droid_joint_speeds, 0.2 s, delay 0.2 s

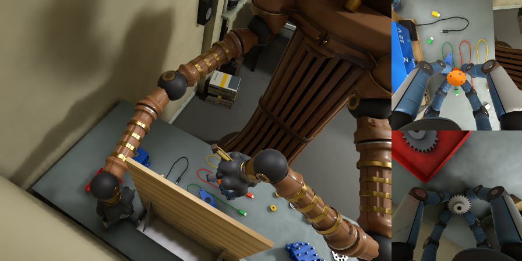R joints 8 78 -83 40 77 -85 -83, 898 -81 19, 0 1 -100, -42 91 0, 55, tips 0 -35 179, 41 0 179, 1 40 179, -31 0 179. L joints 47 70 -71 124 88 -96 133, 565 90 210, 1 -35 -94, -50 -82 30, 35, tips 0 26 178, 27 -1 179, 0 -28 179, -27 -3 179. Torso joints 283. Base. Camera 883 231 965, -41 -39 -83, -77 63 9

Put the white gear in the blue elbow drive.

[-0.01, 0.00, 0.00, -0.01, 0.00, 0.00, -0.01, 0.86, 0.000, 0.021, -0.012, -0.025, 0.000, -0.015, 0.005, -0.029, -0.017, 0.030, 0.000, -0.016, 0.00, 0.00, 0.00, 0.00, 0.00, 0.00, 0.00, 0.90, 0.000, 0.000, 0.000, 0.000, 0.000, 0.000, 0.000, 0.000, 0.000, 0.000, 0.000, 0.000, 0.000, 0.000, 0.000, 0.00]
